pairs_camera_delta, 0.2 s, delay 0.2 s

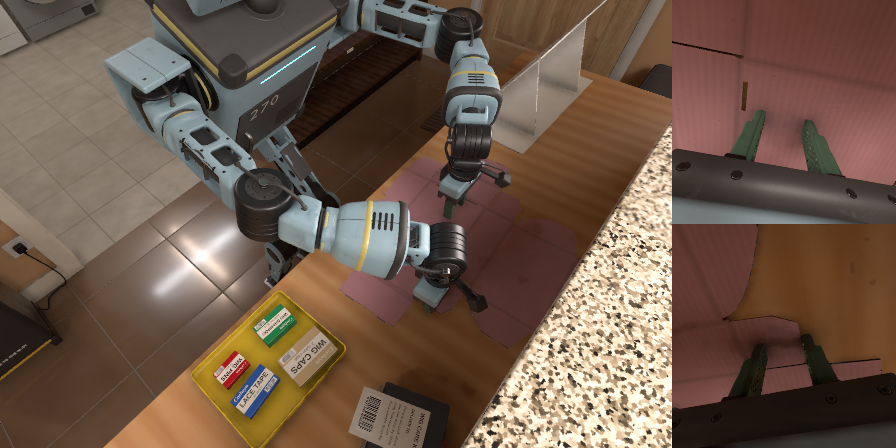R 207 153 835, 13 53 84, -62 70 -35, 41. L 285 -41 972, 7 60 80, -66 63 -41, 43. Base. Camera 1590, -7 -59 -80

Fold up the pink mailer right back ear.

R: position x=+6 y=-6 z=-1 rotation rx=+0.9 ry=+0.3 rz=-0.4 grip=-1 | L: position x=+0 y=+11 z=+15 rotation rx=-0.2 ry=-0.8 rz=+0.3 grip=-1 | base forward=+0 left=+0 turn_left=+0.0
